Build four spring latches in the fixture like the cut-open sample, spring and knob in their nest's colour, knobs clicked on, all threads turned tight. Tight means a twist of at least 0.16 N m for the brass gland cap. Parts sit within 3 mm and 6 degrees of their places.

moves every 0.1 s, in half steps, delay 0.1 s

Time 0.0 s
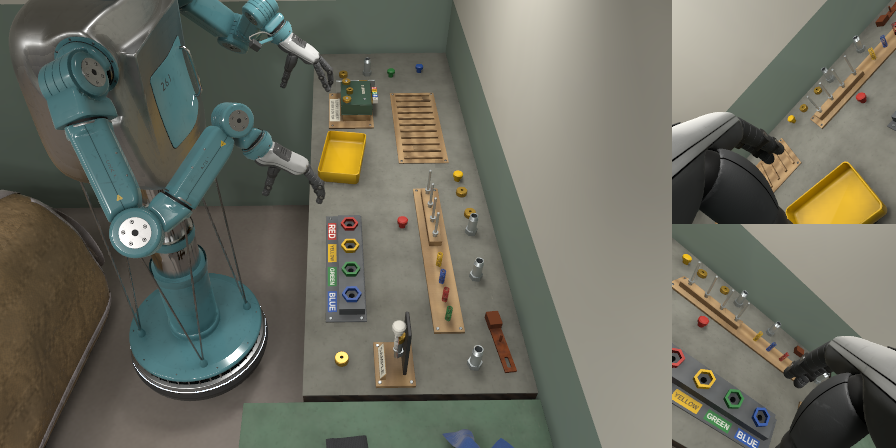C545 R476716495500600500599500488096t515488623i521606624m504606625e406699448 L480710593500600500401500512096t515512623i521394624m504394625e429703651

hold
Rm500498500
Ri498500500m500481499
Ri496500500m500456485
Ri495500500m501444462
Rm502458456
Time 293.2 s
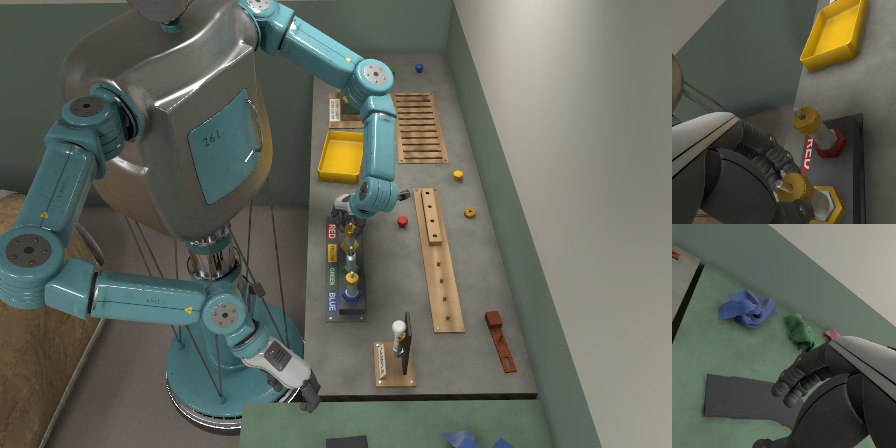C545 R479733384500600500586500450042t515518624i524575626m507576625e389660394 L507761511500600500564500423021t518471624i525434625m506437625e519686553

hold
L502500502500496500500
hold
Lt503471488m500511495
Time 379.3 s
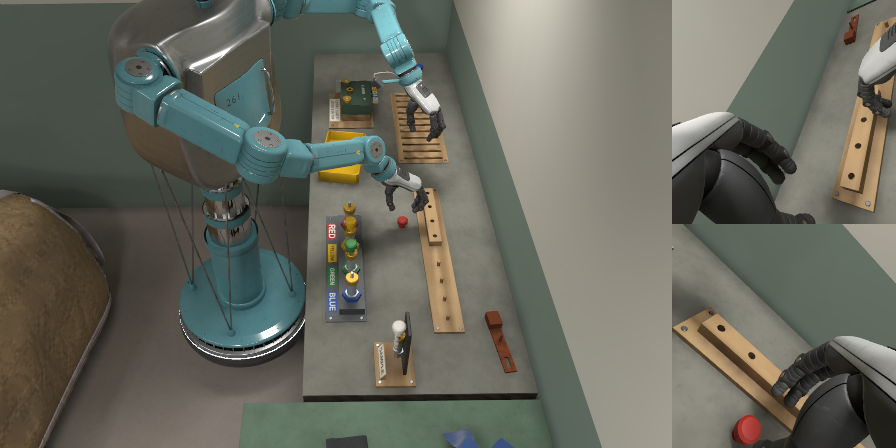C545 R543767536499600500600501499043t515518624i524575626m507576625e461694499 L558738581499600499420500560040t515481624i524426626m507425625e522684667

L549514586502486498500
L537516567502488498500
L524520544500492500500
L512514521
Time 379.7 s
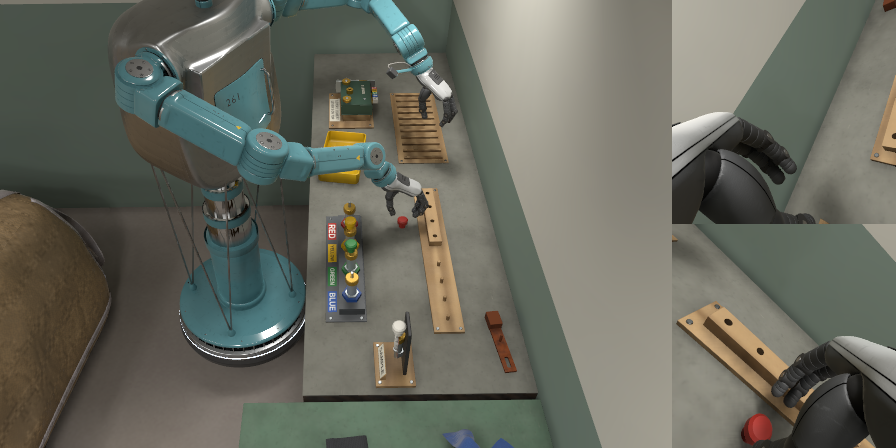C545 R544770536500600500600500500043t515518624i524575626m507576625e461696501 L568740598500600500414500552040t515481624i524426626m507425625e516682677

hold
hold
L500500500
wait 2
R500514498t501505500i500495500m500496500
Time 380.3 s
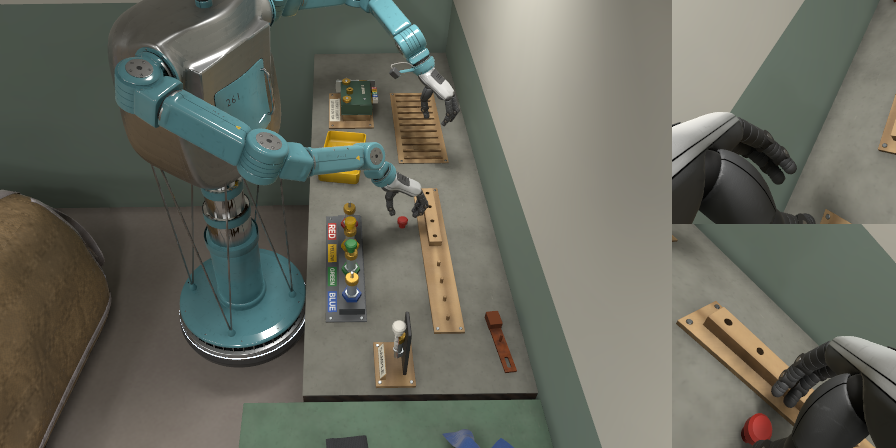C545 R543770536500600500600500500043t515518624i524575626m507576625e461696501 L569742601500600500414500550040t515481624i524426626m507425625e515682678

R498528498
R498536498i500494500m500496500e491532513
R500532500t500504500i500494500m500496500e489534513 Le502492498
R498522500t500503500i500494500m500496500e493524511
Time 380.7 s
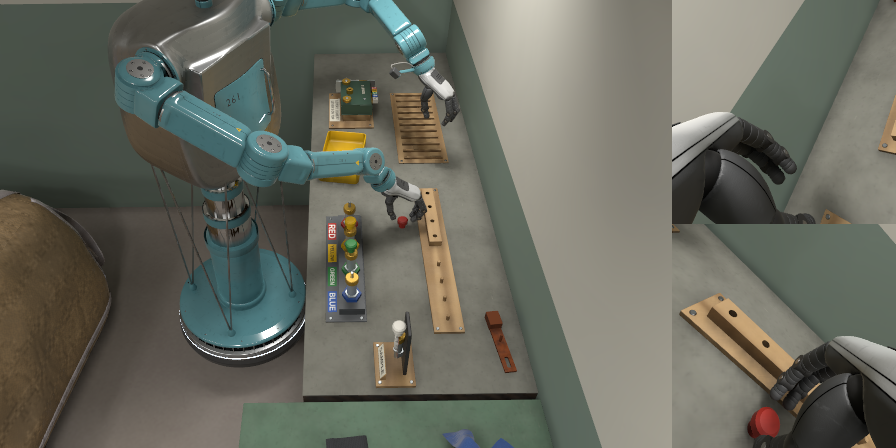C545 R543775536500600500600500500034t515522624i524570626m507572625e460699502 L570742601500600500414500550040t515481624i524426626m507425625e515682678

Rt500503500i500494500m500496500
Rt500503500i500494500m500496500
Rt500504500i500494500m500496500
Rt500499500i500499499m500496500
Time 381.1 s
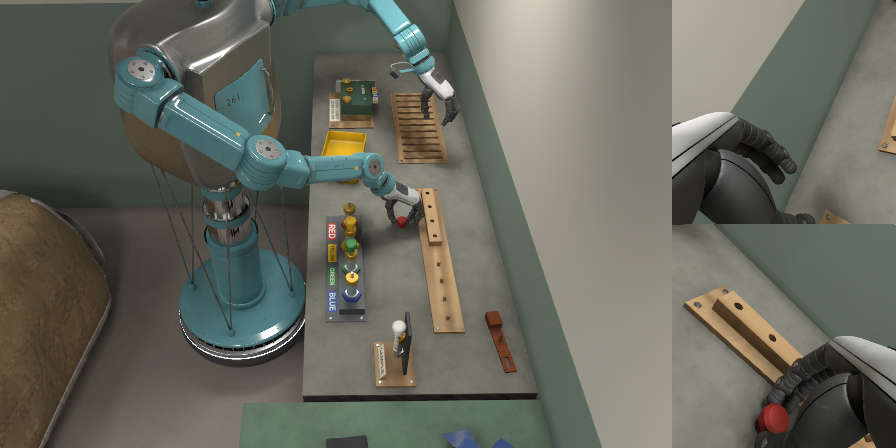C545 R543777536500600500600500500026t515525624i524563626m506567625e459702504 L569742601500600500414500550040t515481624i524426626m507425625e516681678

Ri499500499m500496500
Rm500496500
Rt500502500m500501500
Rt501514497i499494498m500496498
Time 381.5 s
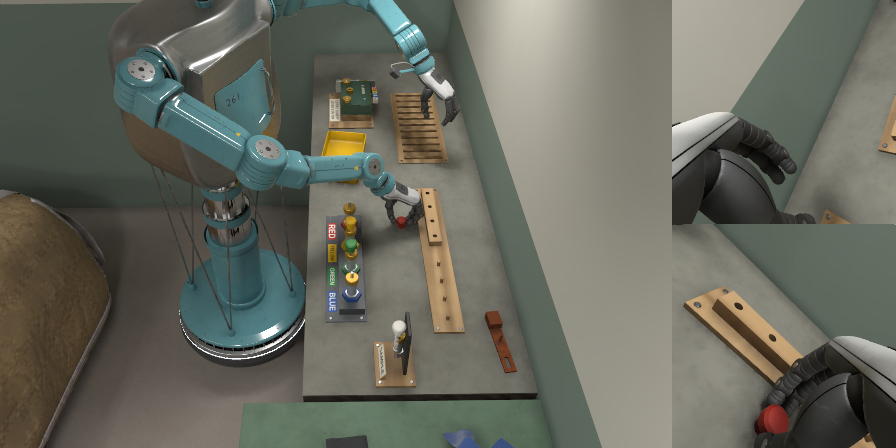C545 R543777536500600500600500500025t515523624i524563625m506563625e459702504 L569742601500600500414500550040t515481624i524426626m507425625e516681678

Rt502526492i498488496m499491495
Rt503532488i498484494m499485493
hold
hold
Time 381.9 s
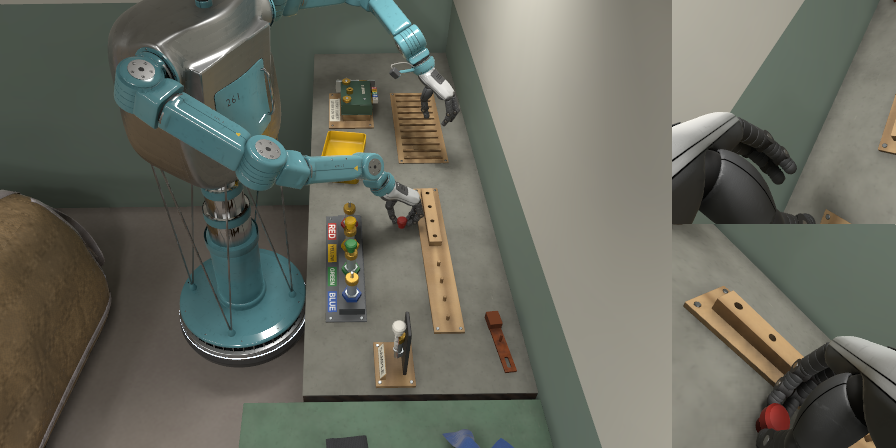C545 R543777536500600500600500500019t515528624i524561625m506563624e459702504 L569742601500600500414500550040t515481624i524426626m507425625e516681678

Rt503529489
R500490500
R500472500
R492450499
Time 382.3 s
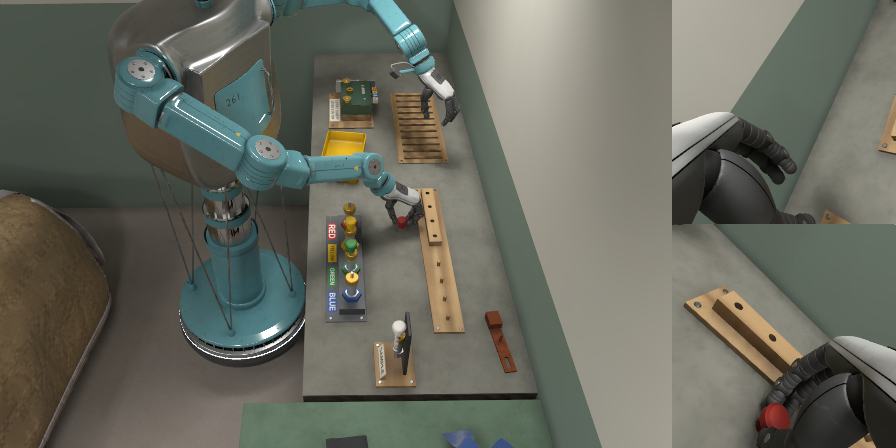C545 R543777536500600500600500500019t515528624i525561625m506563624e459702503 L569742601500600500414500550040t515481624i524426626m507425625e516681678

R474430496
R453422492
R433424489e470460422
R419434488e462464423
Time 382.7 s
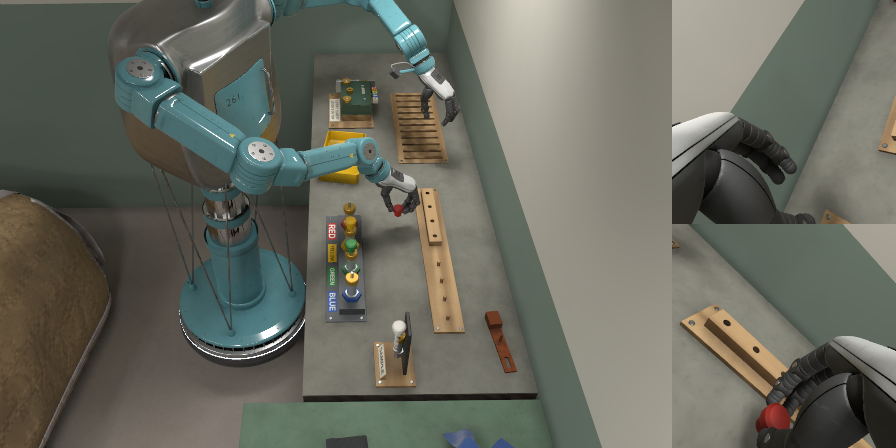C545 R536762535500600500600500499019t515528624i525561625m506563624e455694489 L570742601500600500414500550040t515481624i524426626m507425625e516681678

R411442487e456470429
R409450487e453476435
R411456487e453478443
R421466488e458482455
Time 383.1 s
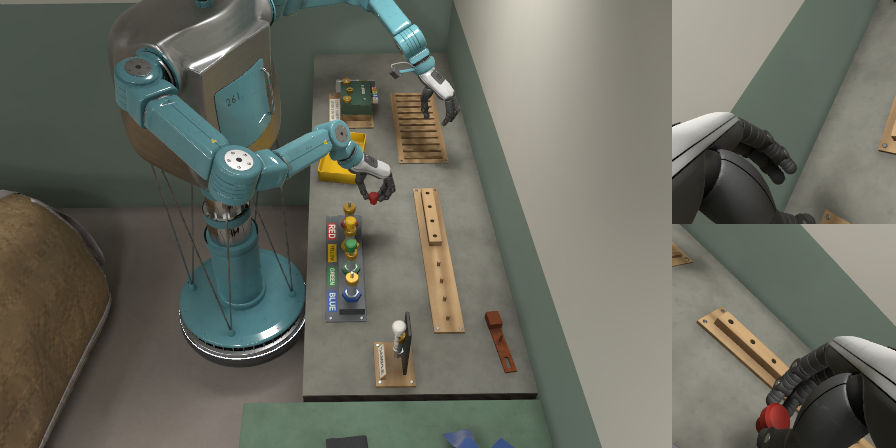C545 R521751532501600500600499500019t515528624i525561625m506563624e448690478 L570742601500600500414500550040t515481624i524426626m507425625e516681678

R441474491
R461484495
hold
hold
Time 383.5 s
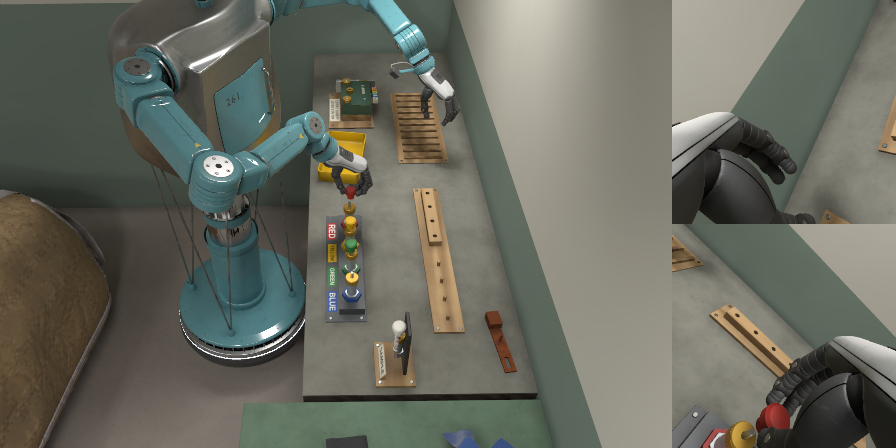C545 R508745530500600500600500499019t515528624i525561625m506563624e441687471 L569742601500600500414500550040t515481624i524426626m507425625e516681678

R500500500t504529489i496484494
hold
hold
hold
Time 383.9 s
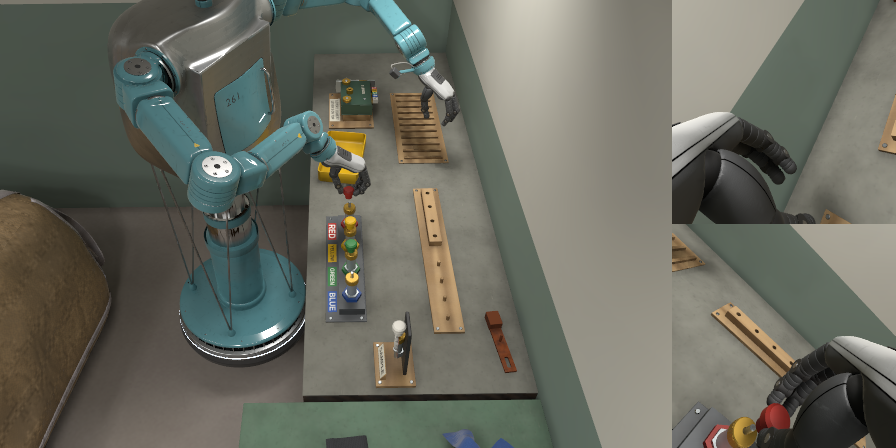C545 R507745530500600500600500500019t515528624i523561625m506563624e440687471 L569742601500600500414500550040t515481624i524426626m507425625e516681678

R500502500
R502508502502500500500
R502512502
R502512502
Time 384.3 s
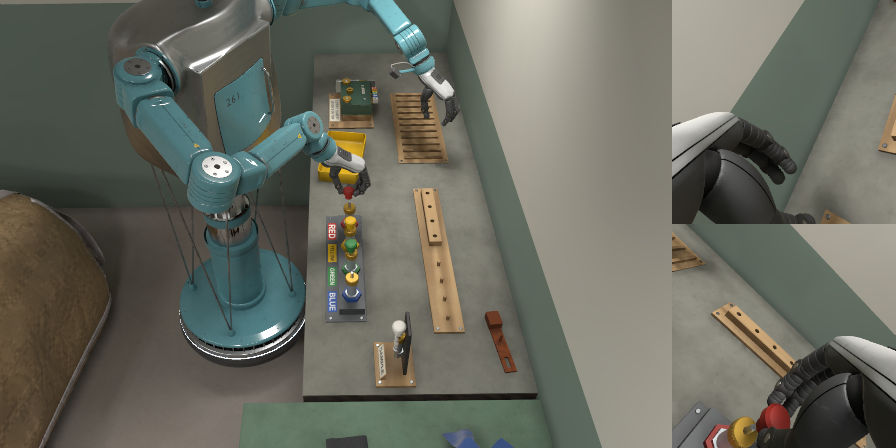C545 R507746530500600500600500500019t515528624i523561625m506563624e440688471 L569742601500600500414500550040t515481624i524426626m507425625e516681678

R502510502502500500500
R502512502
R502512500
R500512500
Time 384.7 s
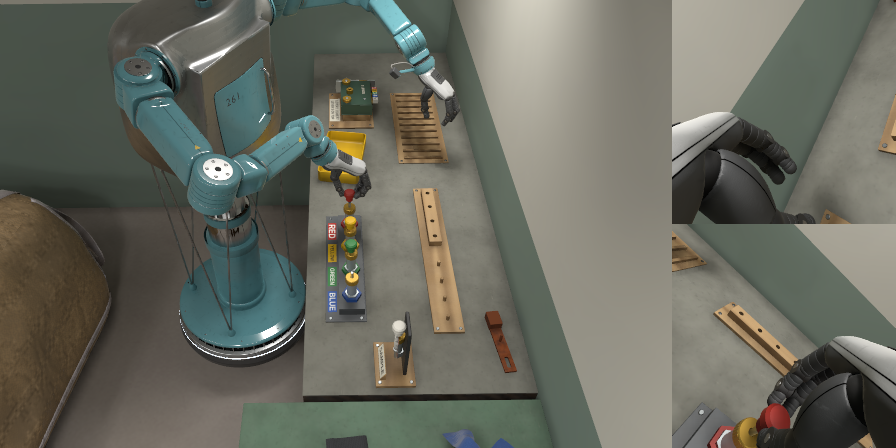C545 R508749531500600502600500499019t515528624i523561625m506563624e440690471 L569742601500600500414500550040t515481624i524426626m507425625e516681678

R500512500
R500512500500500498500
R500512500
R500514500
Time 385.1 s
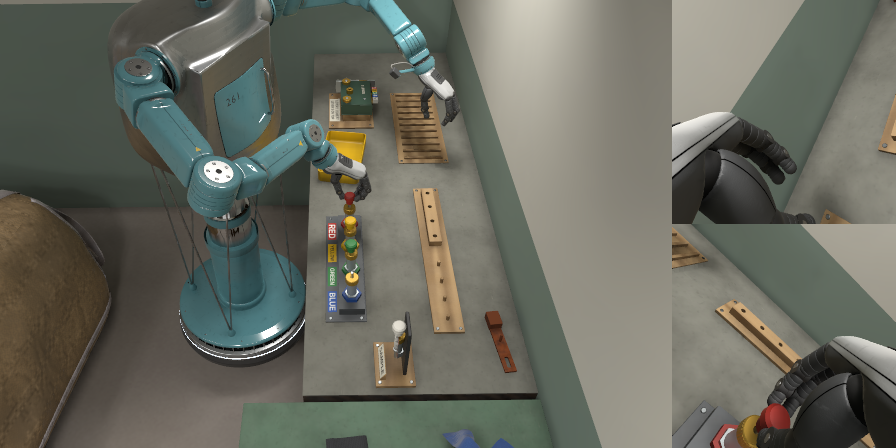C545 R508751531500600502600500500019t515528624i523561625m506563624e440691472 L569742601500600500414500550040t515481624i524426626m507425625e516681678

R500512500
hold
hold
R500508500
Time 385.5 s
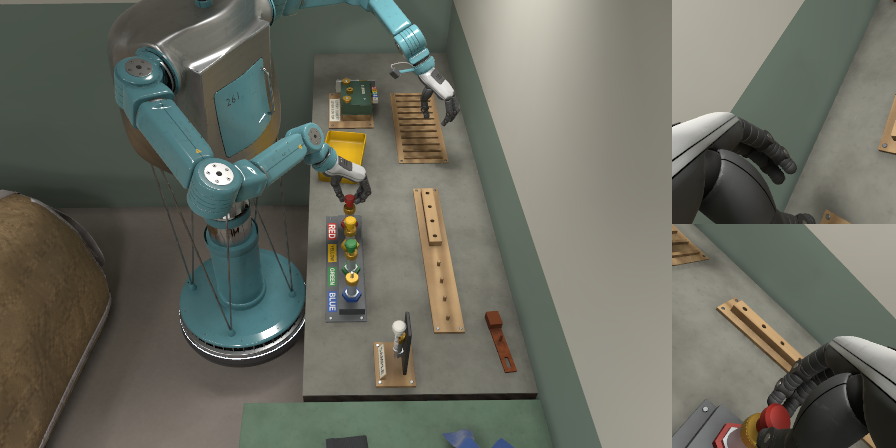C545 R508753531501600502600499500019t515528624i523561625m506563624e439692472 L569742601500600500414500550040t515481624i524426626m507425625e516681678

R500516500t505537483i497479491m499482491
R498524500t505539482i497478491m499481491
R498530498t505540481
R498532498i498479491
